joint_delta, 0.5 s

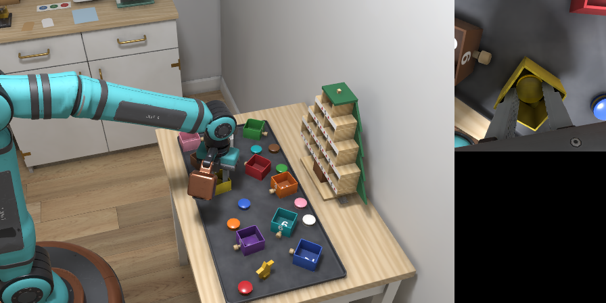R joints -11 3 115 0 62 129, 633 116 33, 0 0 -100, 89 -46 0, 30. Camera 487 -849 1050, 13 72 -68, 98 -18 -1

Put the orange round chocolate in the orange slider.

R513479457500564490499
